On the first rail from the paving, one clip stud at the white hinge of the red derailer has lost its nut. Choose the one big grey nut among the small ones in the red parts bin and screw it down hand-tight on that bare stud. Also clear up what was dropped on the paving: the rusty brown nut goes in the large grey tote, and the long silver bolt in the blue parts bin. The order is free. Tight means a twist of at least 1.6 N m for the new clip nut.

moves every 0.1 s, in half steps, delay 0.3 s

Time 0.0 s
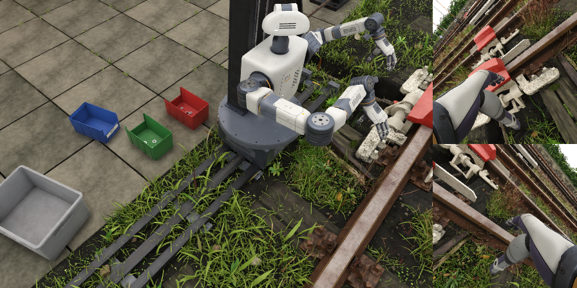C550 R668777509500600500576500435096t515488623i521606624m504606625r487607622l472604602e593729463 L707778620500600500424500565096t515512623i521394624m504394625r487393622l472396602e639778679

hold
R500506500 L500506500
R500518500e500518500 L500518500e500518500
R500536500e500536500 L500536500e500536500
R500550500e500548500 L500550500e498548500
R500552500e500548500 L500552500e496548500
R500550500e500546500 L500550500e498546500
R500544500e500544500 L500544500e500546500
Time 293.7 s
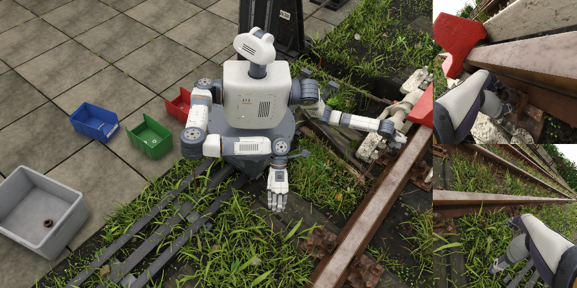C550 R562794432500600500500500400096t515488623i521606624m504606625r487607622l472604602e478745460 L739866549506600502403506478017t515475624i515430625m506456564r490459557l479460552e636826577

L500504502500514498500m500499499r500498499l500499499
L500504506500528496500
L502504508502536494500
L504504508502538494500
L504504508500538496500
L506502510500540494500t496459481
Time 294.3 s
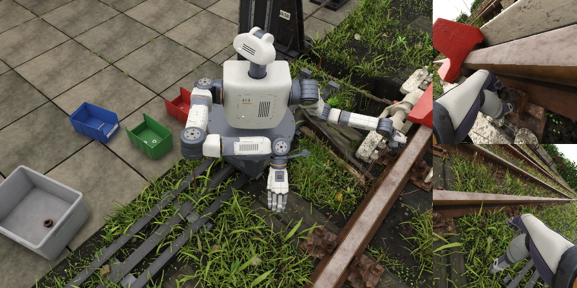C550 R562794432500600500500500400096t515488623i521606624m504606625r487607622l472604602e478745460 L739866550508600501401508493017t520475624i515430625m506455563r490457556l478458550e635824582

L506502508500540494500
L508502508500540492500t490459481
L508502508500540492500
L510502508500540492500t485459481
L510500506498542492500t482459481i508542478
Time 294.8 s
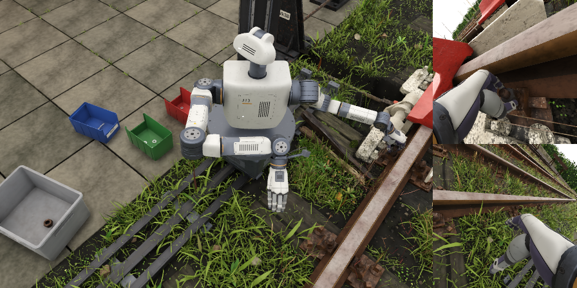C550 R562794432500600500500500400096t515488623i521606624m504606625r487607622l472604602e478745460 L739867551511599497404511526016t530475623i515432625m506455563r490457556l478458550e636816593

L512500506498542490500
L512500504498542490500t477459481
L512500502498542492500
L510500500500542492500
L506498496502542490500
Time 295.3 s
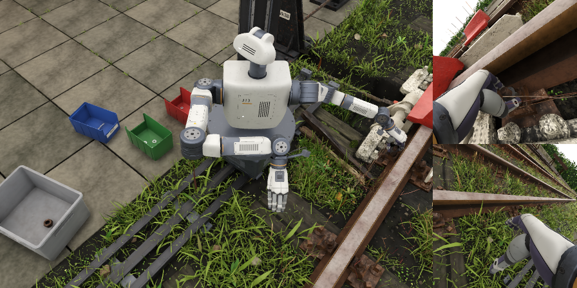C550 R562794432500600500500500400096t515488623i521606624m504606625r487607622l472604602e478745460 L741867552513599491418516554013t541474621i515436624m506455563r490457556l478458550e641807599

L502498492502540490500t470460482i507537478
L498498488502538490500
L493498484502534492500t476461484i509539478
L487500481502530496500
L483502475500526498500
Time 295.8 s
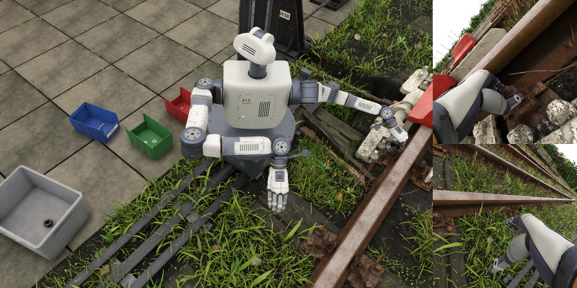C550 R563794432500600500500500400096t515488623i521606624m504606625r487607622l472604602e479745460 L742867552517598488438520576006t550468618i515439624m506455562r490457556l478458550e644807596

L479502471498524502500
L477502471
L477502471498516504500
Lt472467488i509542477
hold
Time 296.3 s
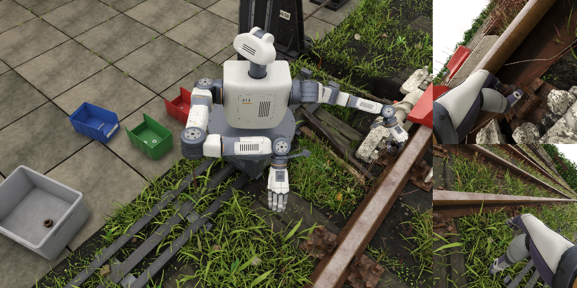C550 R563794432500600500500500400096t515488623i521606624m504606625r487607622l472604602e479745460 L742867553519597488448521583001t553463616i515437624m506455562r490457556l478458550e645808594

hold
L475504465498520504500t472468487i510544475
L470506461500522504500
L470506459498522504500
L470506461498520504500
hold
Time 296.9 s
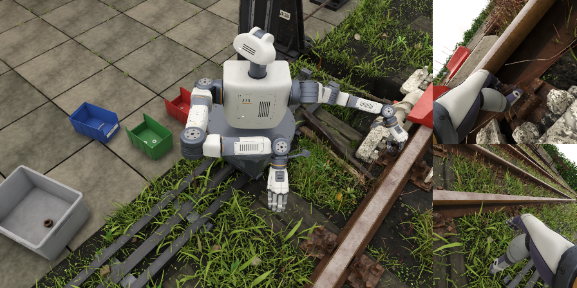C550 R562794432500600500500500400096t515488623i521606624m504606625r487607622l472604602e479745460 L742867552519597488449521583001t552461616i515436625m506455562r490457556l478458550e645808594

Lt472469488i510544476
hold
L494502504502506500500t484483492i508539477
L509500526502496500500t491499502i505521488
L517498533502490500500t490503504i503517491
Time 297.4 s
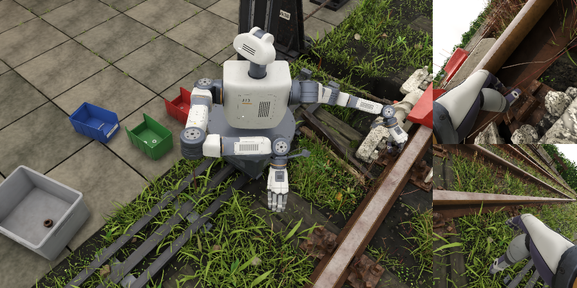C550 R562794432500600500499500400096t515488623i521606624m504606625r487607622l472604602e478745460 L739867545517597485454522586000t530440611i517449622m506455562r490457556l478458550e645809592

L520498539504488498500t489508506i502513495
L500500498500502500500t489508505i502514494 B500500500
L496502496i502517492
hold
Lt489504503i502512493
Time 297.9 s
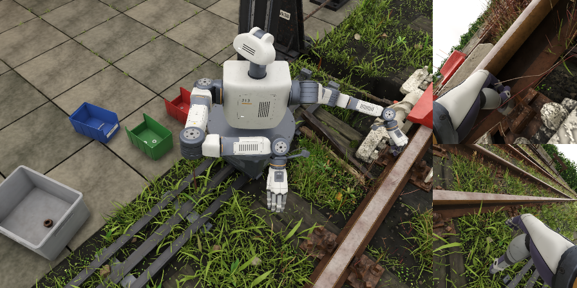C550 R562794432500600500500500400096t515488623i521606624m504606625r487607622l472604602e478745460 L739867545517597485451522584000t530440613i519449624m506455563r490457556l478458550e645809593

Li502511493
L505500516502496498500t492505504i502510494l500500501
L518498545502482498500t490515507i499499499m500501503r500502502
L525496565502468500500t488530510i498482504m500502507r500502506l501502505
L521494561502464500500t488538510i497476503m500501507r500503507l501502507
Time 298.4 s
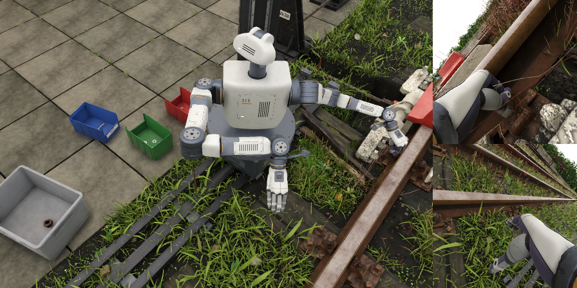C550 R562794432500600500499500400096t515488623i521606624m504606625r487607622l472604602e478745460 L739867544516597484453522586000t529443614i519453621m506455563r490457556l478458551e645809592

L514496549502464500500t486543510i496475502m500500506r500501508l501502506
L510496542502464502500t482552510i494475501m500500506
L495496532500464506500t473556509i497487500r500500502l500500502
L493490528500464506500t468561508i497488500r500500501e477492525
L493486526502466508500t463558505i498489500l500500501e475504513
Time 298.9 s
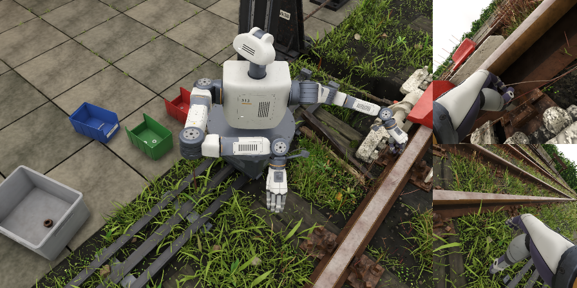C550 R561794432500600500499500400096t515488623i521606624m504606625r487607622l472604602e478745460 L740865548517598486432522570000t537448613i516430625m506456572r490460565l479461558e640808597

L490486508502466508500t472528497i499497500e478512503
L492466490502468504500t501488501i501504500
L496462494502474504500t510477503i501506500
L502462494502476504500t511479502
L506452492502474506500
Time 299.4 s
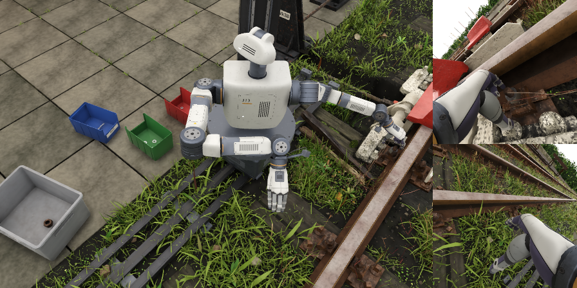C550 R562794432500600500500500400096t515488623i521606624m504606625r487607622l472604602e478745460 L738860552516598492413518546050t504504622i514420625m506457575r490460566l479461559e635809601

L506442492502468508500
L502438494502466508500t501498500
L494436494502466508500
L484430497502468508500
L470426499502470510500
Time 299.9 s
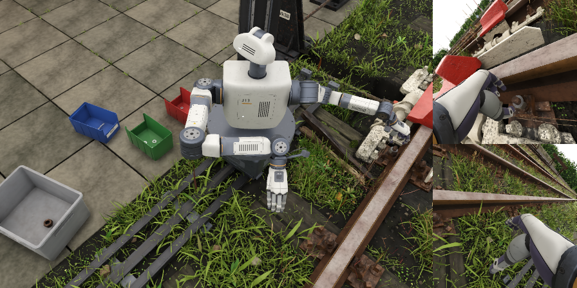C550 R562794432500600500499500400096t515488623i521606624m504606625r487607622l472604602e478745460 L738848550512599497403512522027t515483624i515424625m506457575r490460566l479461559e637810597

L454424502500472510500
L446426502500474508500
L446434502500478508500
L454444502500482508500
L464456501500486508500
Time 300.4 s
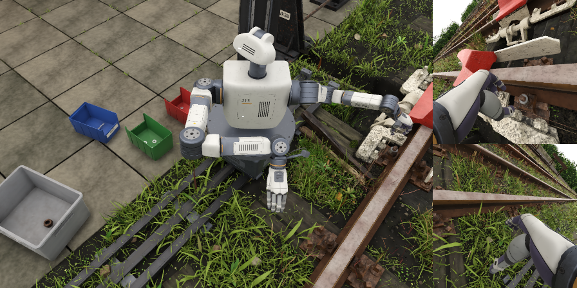C550 R562794432500600500499500400096t515488623i521606624m504606625r487607622l472604602e478745460 L729829550505600500400505495027t515482624i515424625m506457575r490460566l479461559e639809597

L472470501500490506500e508488506
L486486501
hold
L500500500
L500500500500500500500
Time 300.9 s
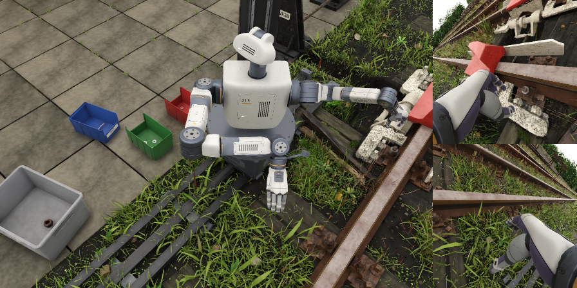C550 R562794432500600500499500400096t515488623i521606624m504606625r487607622l472604602e478745460 L720818551501600501401501484027t515482624i515424625m506457575r490460566l479461559e641806598

hold
hold
hold
hold
hold
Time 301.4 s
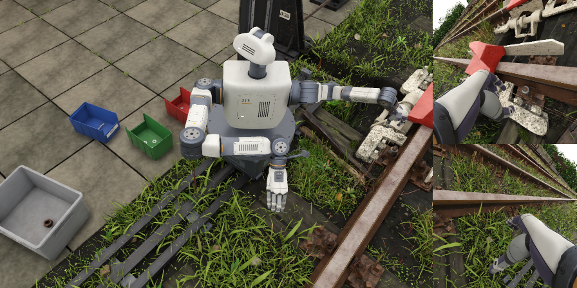C550 R562794432500600500499500400096t515488623i521606624m504606625r487607622l472604602e478745460 L720818551501600501401501484027t515482624i515424625m506457575r490460566l479461559e641806598

hold
hold
hold
hold
hold
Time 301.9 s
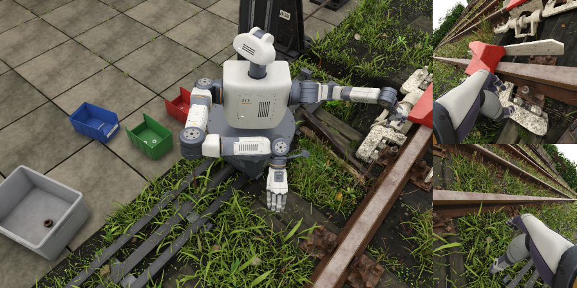C550 R562794432500600500499500400096t515488623i521606624m504606625r487607622l472604602e478745460 L720818551501600501401501484027t515482624i515424625m506457575r490460566l479461559e641806598

done
